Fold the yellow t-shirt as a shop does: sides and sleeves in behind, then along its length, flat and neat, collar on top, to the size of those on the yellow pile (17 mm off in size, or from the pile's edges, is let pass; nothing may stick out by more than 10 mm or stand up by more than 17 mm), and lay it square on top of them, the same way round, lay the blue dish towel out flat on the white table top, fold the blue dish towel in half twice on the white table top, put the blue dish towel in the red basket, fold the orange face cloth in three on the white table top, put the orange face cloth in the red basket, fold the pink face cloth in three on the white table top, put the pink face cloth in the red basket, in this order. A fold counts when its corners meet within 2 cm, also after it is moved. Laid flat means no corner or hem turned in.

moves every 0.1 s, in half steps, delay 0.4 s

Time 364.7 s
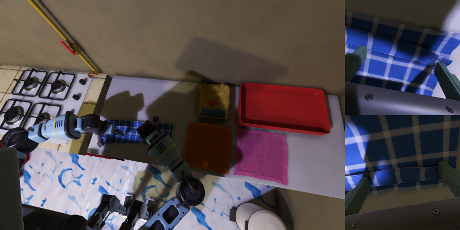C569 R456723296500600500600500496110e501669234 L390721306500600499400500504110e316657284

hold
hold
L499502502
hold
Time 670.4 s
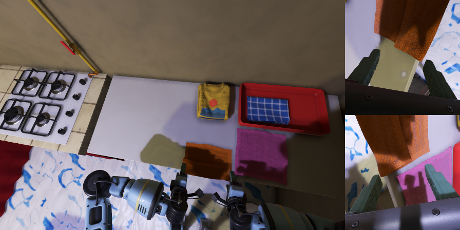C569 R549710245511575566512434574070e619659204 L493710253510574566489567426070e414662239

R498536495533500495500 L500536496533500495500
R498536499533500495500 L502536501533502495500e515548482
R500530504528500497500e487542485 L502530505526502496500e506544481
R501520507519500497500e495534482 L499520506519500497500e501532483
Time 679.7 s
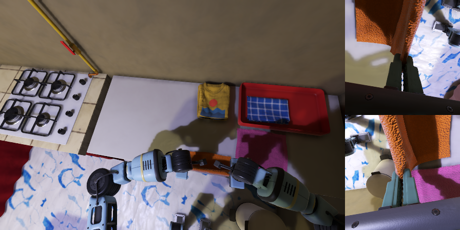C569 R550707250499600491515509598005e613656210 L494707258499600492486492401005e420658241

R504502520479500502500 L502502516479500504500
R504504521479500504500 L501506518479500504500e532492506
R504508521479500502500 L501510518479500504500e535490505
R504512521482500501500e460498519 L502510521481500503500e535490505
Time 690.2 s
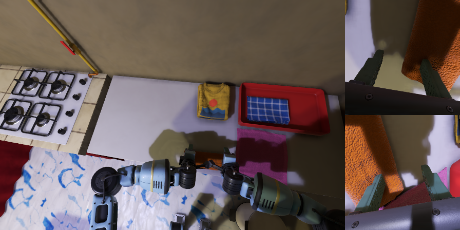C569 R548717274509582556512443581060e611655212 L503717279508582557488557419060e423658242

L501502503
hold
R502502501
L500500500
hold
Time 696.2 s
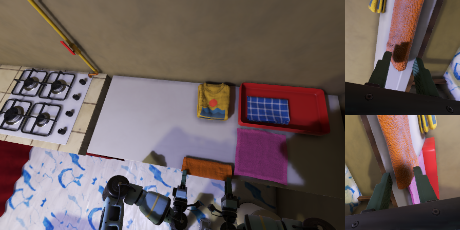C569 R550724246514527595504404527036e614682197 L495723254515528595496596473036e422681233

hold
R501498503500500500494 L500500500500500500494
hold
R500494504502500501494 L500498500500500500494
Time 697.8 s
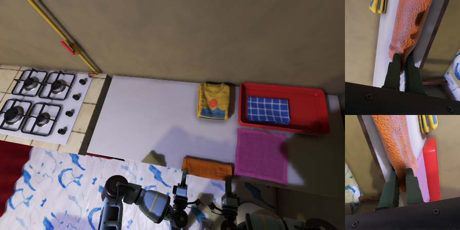C569 R550723247514529595504404529010e614681197 L495722256515528595495596473007e421681233

hold
R501496507504500500497
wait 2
R502486510496500500500 L502490505493500501500
R502474516488500501500 L502478510486500502500
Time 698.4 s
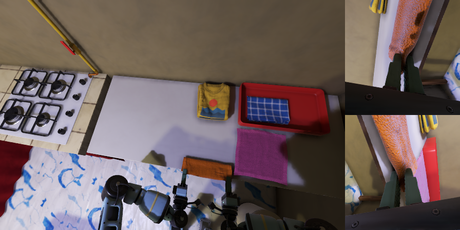C569 R550723247514529595504404529009e614681197 L495722256515528595495596473007e421681233

R503462523483500503500 L503466517481498503500
R504458521477500503500 L502458521477498503500
R505452524477500503500e518448515 L502452525474500504500
R504452526477498503500 L503452528476500505500
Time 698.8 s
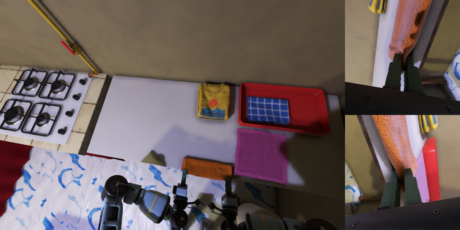C569 R550722247514530594504405530009e615681197 L495722256515530594495595471007e421680234

R505452528479498504500 L505454528479500504500e491450516
R505452528479500502500 L506452527479500502500
R506452527482500501500 L506450527481500503500
R504450526484500502500 L503450528483500503500
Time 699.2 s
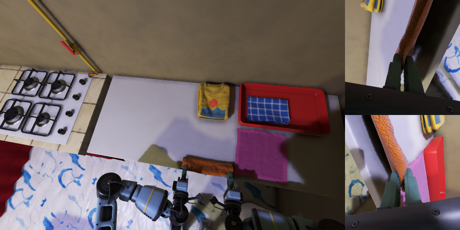C569 R551713252514545588507411544008e618672200 L496713260513545588493589456007e417672236

R504450526486500502500 L503450528484500502500
R504448526488500503500 L504450526487500501500
R504448526488500501497e500458509 L504448526488500501500
R504448526489500500500e498458510 L502448525488500501500
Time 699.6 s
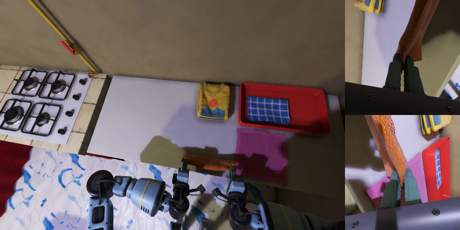C569 R552704257512557582508418556008e620662202 L496704265512557582491582444007e415662239

R502448525489500500500e495458511 L503446523488500501500
R505448524490500502500 L505446524490500502500
R505448524490502502500 L505448524490500502500
R505450522490502502500 L503450523490500502500e509462504
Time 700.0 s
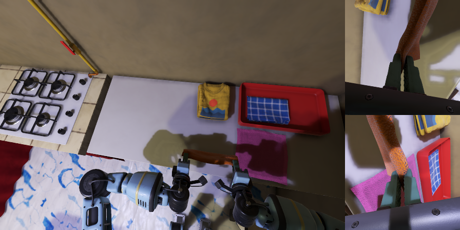C569 R553692264511566575509425565007e621653204 L497691272512566574490575435007e415654240

R503458519493500501500 L503460519493500501500
R501470513496500500500 L502470514496500500500
R501486507 L501486507
hold
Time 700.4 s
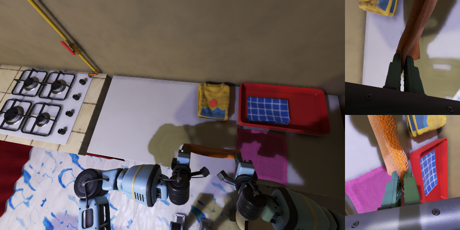C569 R553682268510571570510429570007e620645206 L498681276511571570489570430007e416647242

hold
hold
hold
hold
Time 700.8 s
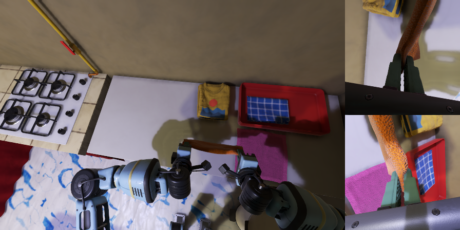C569 R554674272510574567511433573007e619641207 L499673280510574566488567427007e417642242

hold
hold
B502500500
B510499500
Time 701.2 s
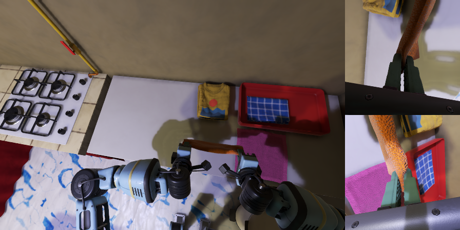C569 R554673272510574567511433573007e619641207 L499673280510574566488567427007e417642242

L500500500 B522499500
B536498500
B547498501
B556498501
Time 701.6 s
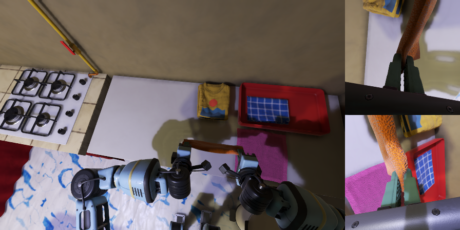C569 R554673272510574567511432573007e619641207 L499673280510574566488567427007e417642242

B561497501
R500502500498498499500 B563497501
R500502500 B561497501
B557497501
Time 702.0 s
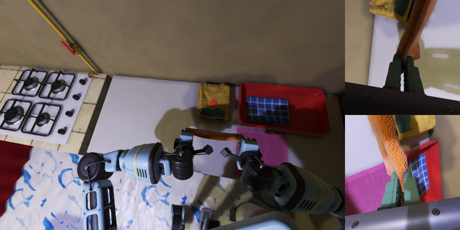C569 R557673288510574567511432573007e622641220 L502673296510574566489567427007e419642256

B551498500
B541498500
B529499500
B516499501
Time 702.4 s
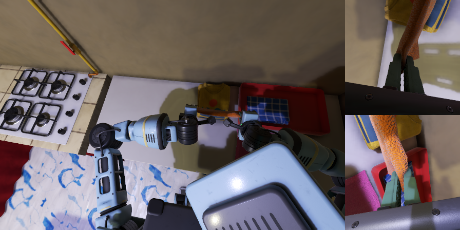C569 R562674315510574566510433574007e627641247 L507674323510574566489567427007e424642282

B505500497
B499500485
B499500468
B500500453
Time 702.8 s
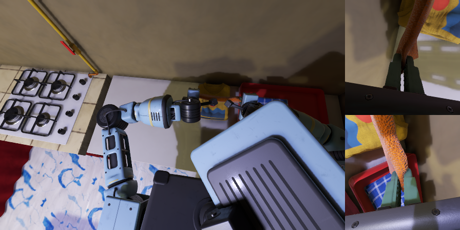C569 R565674332509574566510433574007e630641265 L510674340510574566489567426007e427642300

B501500441
B501500435
B500500434
B500500439
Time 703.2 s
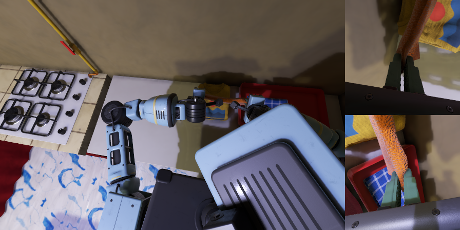C569 R573673327514574566514433573007e633641261 L518673339514574566484567428007e432642304

B500500449
B500500464
R499500502500502500500 B500500481
hold
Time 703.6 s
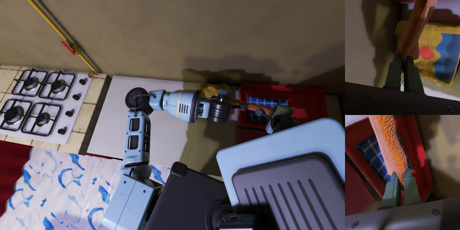C569 R597674313526574562528433569007e643641237 L546673335526574562471567432007e454642317

hold
hold
hold
hold
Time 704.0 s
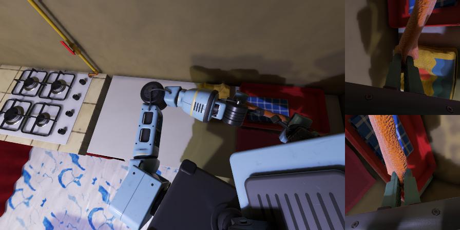C569 R608674305532574559535433566007e647641222 L559673331532574559465567435007e469642323

R501500503 L502500501
R508502510500498500500 L506502507500498500500
R517504521502496501500 L512504512502496501500
R525506531503494499500 L521506521503494499500
R532508541503492499500 L526508525503492499500
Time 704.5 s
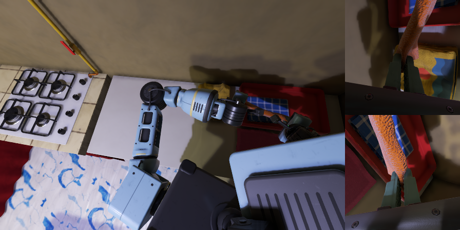C569 R608674305532574559534433566007e647641222 L558673331532574559465567435007e468642323

R535510544503490499500 L527510528503490499500
R535508544503490499500 L529508528503490499500
R535508544503490499500 L529508528503490499500
R535508544503490499500 L527508528503490499500
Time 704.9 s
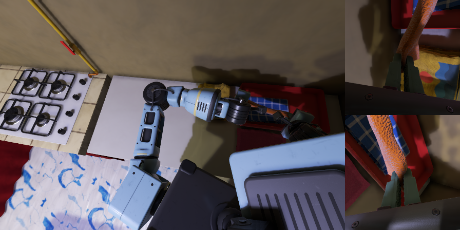C569 R612674310530573561532432566007e648642222 L562674335530573561468568434007e471643323

R533510543503492499500 L527510528503492499500
R533512543504492500500 L527510528503492499500
R533514543504490500500e498502505 L528512526504490500500
R536514542504490500500 L528514526505490498500e537502490
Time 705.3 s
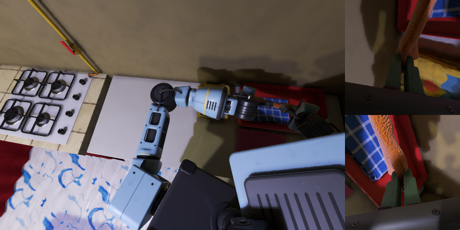C569 R620676320526572564526431567007e648644221 L568676340526572564473569433007e478644322

R534514542504492500500 L528516526505492498500e533502491
R532516541503492497500 L527514528505492498500e534504489
R532520541503492497500 L528522526503492499500
R534520542505492498500 L531520525503492497500
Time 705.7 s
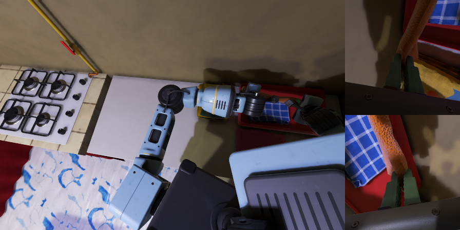C569 R626679328522571567522430567007e647646223 L573678346522571567477570433007e485645320

R533524539504492500500 L529524524505492498500
R531524538505492498500 L529522524507492499500
R531526538505492498500 L526526525505492498500
R527530537505492498500 L525530522505492498500
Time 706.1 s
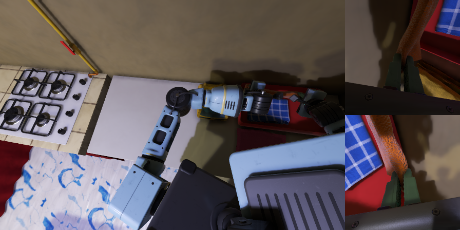C569 R634683339518569570517427567007e645647226 L580683352518569570483572433007e493646318

R526534534505494498500 L523534521504494500500
R522540530504494500500 L520538520504496500500
R513548524 L512546517503496499500
R508548517 L508550512
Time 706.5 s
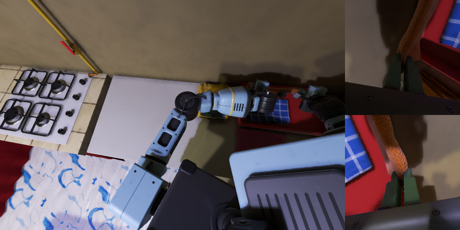C569 R641689347514566573513425565007e642651230 L586688357514566574488575435007e501650314

R502542510 L504542506
R502528505 L500528504
R500516500501498498500 L500514500
hold
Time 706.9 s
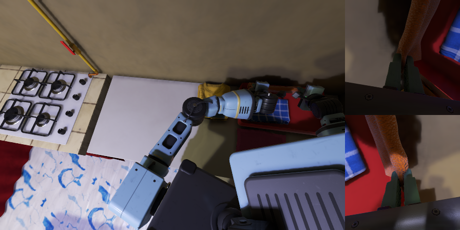C569 R645698353511565575511424564007e637656234 L590698361511564576490576436007e507654310

L500500500
hold
hold
hold
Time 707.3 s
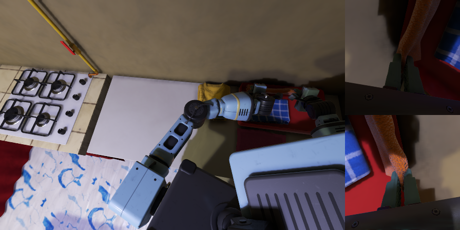C569 R645703354511564576510424564007e635659236 L590703362511564576490577436007e508658308

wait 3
L500498500501498498500
hold
R499502497 L500502496
R500504491 L500506491
R498510486 L498510486500500500500e497498503
R497512481 L497512481
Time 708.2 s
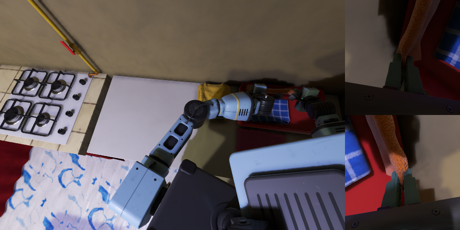C569 R645703354511564576510424564007e635659236 L590703362511564576490577436007e508658308

R496514480 L497514481497500501500
R498514479497500501500 L497516481
R497518481496500500500 L496516480496500500500
R497516481496500500500 L496518480496500500500
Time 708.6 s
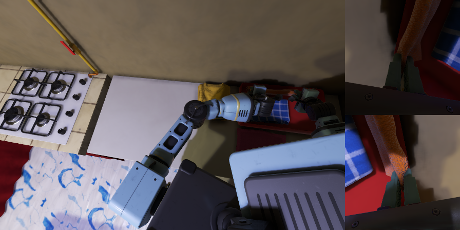C569 R645704352511564576510424564007e636660234 L590704360512564576491577436007e508658308

R497516481494500499500 L497518481496500500500
R496516480493500501500 L497518481493500501500
R496518480493500501500 L498516479493498501500
R498518479493498501500 L496516480493498501500
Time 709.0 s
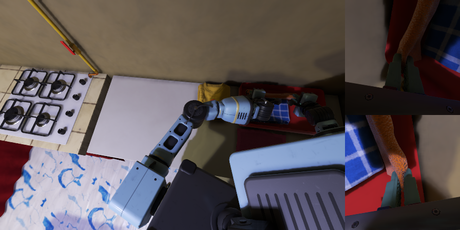C569 R645707348511566574510425565007e639661231 L589707356511566574490575435007e507659309

R498518479493498501500e508494493 L496518479493500501500
R496518479493500501500 L496518480493500501500
R496516480493500501500 L496518479491500500500
R498516479491500500500 L497516481491500500500
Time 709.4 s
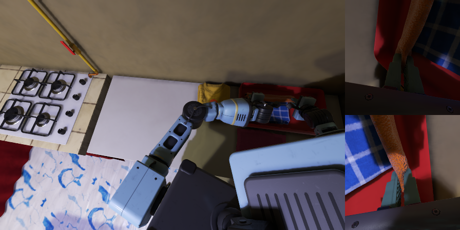C569 R644711344511569571511428569007e640662229 L589711352511569571490572432007e507661308

R498514484 L498512484493500501500
R499510488496500500500 L499510487
R499506493 L499506493
L499502497498500499500
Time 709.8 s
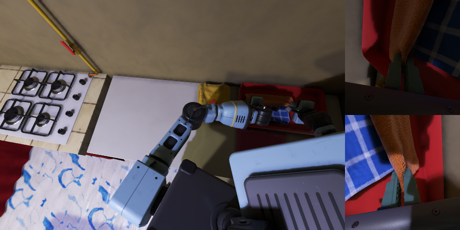C569 R643714340510573568511431572007e642661227 L588714348510572568489569428007e506663308

hold
hold
hold
R500500500500500500519 L500500500500500500519
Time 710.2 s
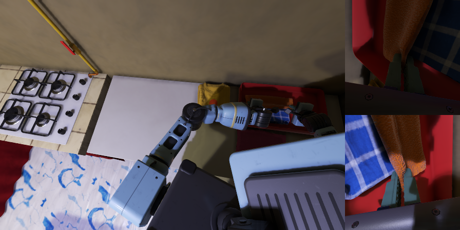C569 R643717337510575565511434574007e642662225 L588717345510575565489566426007e506664308

hold
hold
hold
hold
hold
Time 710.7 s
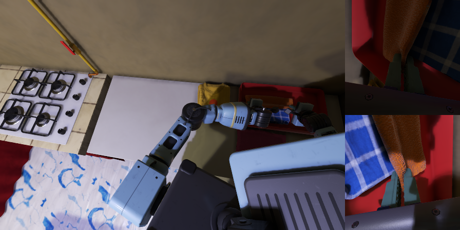C569 R643717337510575565511434574013e642662225 L588717345510575565489566426009e506664308

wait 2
R499496493498500499500 L499498493497500501500
R498494486496500500500 L498494486
R497488477495500502500 L496488479496500500500
R497486472493500501500 L496484474493500501500
R496480474493500501500 L497480472492500503500
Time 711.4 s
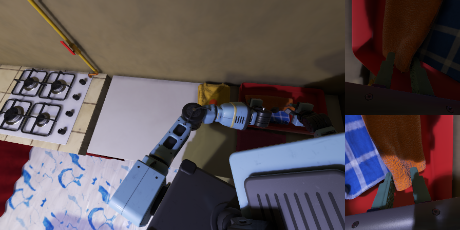C569 R643717336510575565511434575026e642662225 L587717345510576565489566425026e506664308

R497478477491500500500 L498478475493500501500
R497474481491500500500 L497474481491500500500
R498472484490500502500 L498472486490500502500e499480506
R499470488490500502500 L497472488490500502500e502478505
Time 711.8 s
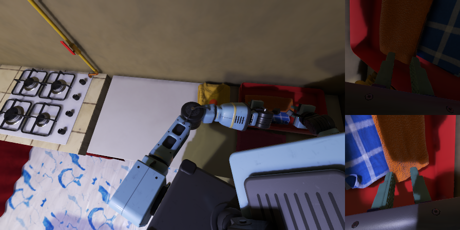C569 R642714331509578561512438577026e645660223 L587714340510578561488562423026e505664309

R498470490490500502500 L499470488490500502500
R499468493491500500500 L499468493491498500500
R499470493491500500500 L500470496491500500500
R500468496490500502500 L500468496490500502500
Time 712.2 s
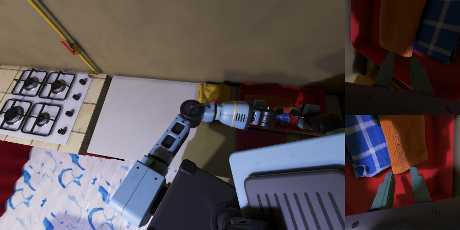C569 R642708327509582556513443581026e647656221 L586708336509582556487557419026e505661310

R501468498490500502500 L499468497490500502500
R501468498491500500500 L500468496491500500500
R499470497491500500500 L499470497493500501500
R499476497493500501500 L499474497493500501500
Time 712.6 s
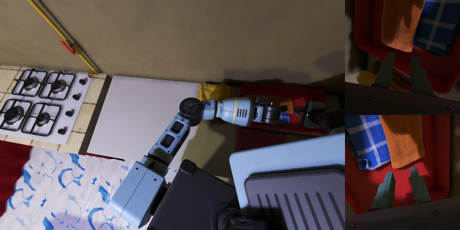C569 R641702326508586551513449585026e647652222 L586702334508586550487551415026e505657311

R501482498496500500500 L501484498
R501492498 L500492500
hold
hold
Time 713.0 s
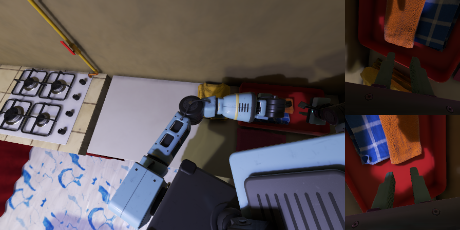C569 R641695325507589545513455588026e646648224 L586695333507589545486546412026e505654311

hold
L498502486496500500540
R500500500 L495502467491500500540
L493500448488500501540
L490500439488500503540
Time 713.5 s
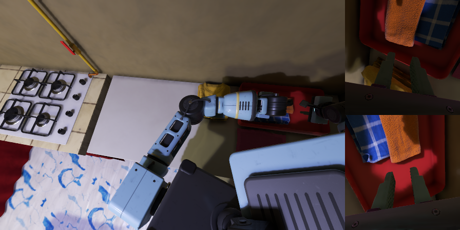C569 R641693325507590544513456589026e645647225 L586693333507590544486544411026e505652311

L491502432485500504540e503504497
L491504432483500503529
L493506433486500502500
L493510433486500502500e506504496
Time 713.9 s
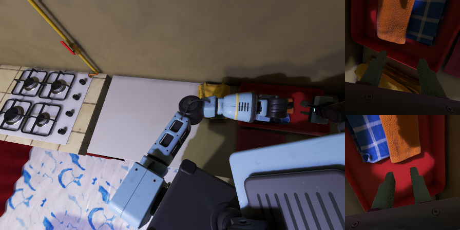C569 R641693325507590544513456589026e645647225 L585694327507592539486539409057e505654311

L496514432486500502500e505494498
L495518434486498502500e506500496
L497524435484500502500e506500496
L498528437484500502500e506502496
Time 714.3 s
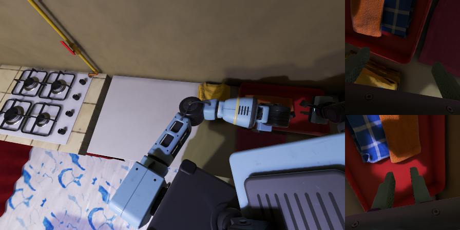C569 R641693325507590544513456589026e645647225 L583694314505595530485530406101e506656310

L499530440486500502500
L498534442488500503500
L500536443488500503500
L501540445487500501500
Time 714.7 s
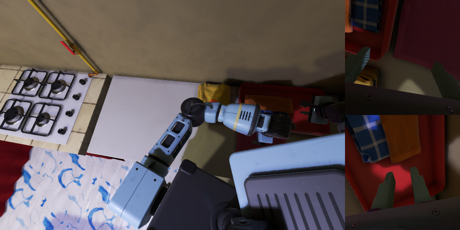C569 R641693325507590544513456589026e645647225 L582698298503598518485519403101e507655310

L499546453488500501500
L498550462490500502500
L498556475493500501500
L499560487494500499500
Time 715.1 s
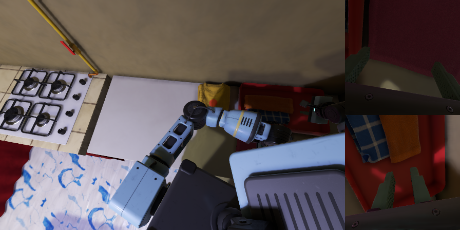C569 R641693325507590544513456589026e645647225 L581705285501600509485509402101e509660307

L498550495
L499534497
L500516500
hold
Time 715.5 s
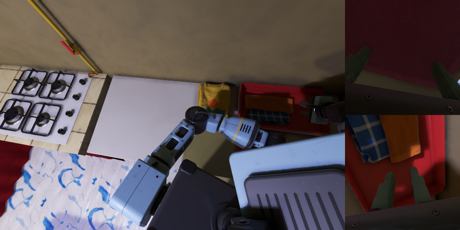C569 R641693325507590544513456589026e645647225 L581716277500600502485502401101e510667304

hold
L500500500
hold
L500502500
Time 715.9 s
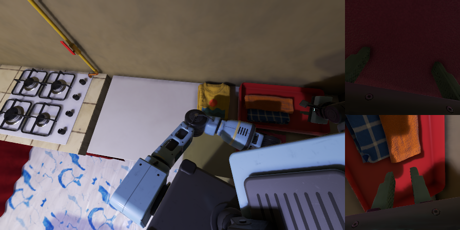C569 R641693325507590544513456589026e645647225 L581724276500600500485500401101e509672303

hold
L500502500
L500502500
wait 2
L496502500
L485502500
L471502500
L462502502
L454502504
L453502503
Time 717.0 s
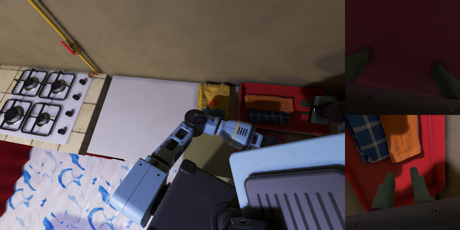C569 R641693325507590544513456589026e645647225 L580724276500600500485500401101e508672303

L453502501
L453502501
L453502501
L453502501
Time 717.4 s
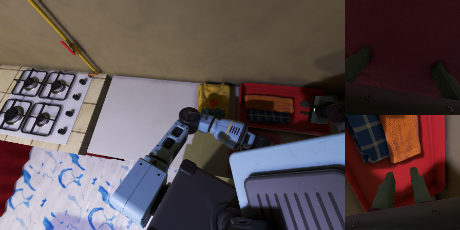C569 R641693325507590544513456589026e645647225 L572724277501600500485500401101e502673307

L453502501
L452502500
L452502500
L453502501
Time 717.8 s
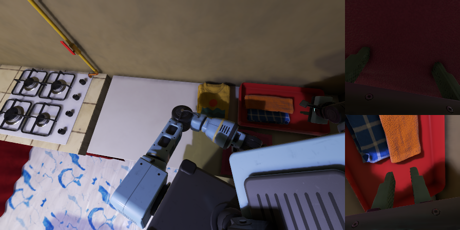C569 R641693325507590544513456589026e645647225 L564724277501600500485500401101e494675310

L453502501
L453502501
L453502503
L453502503
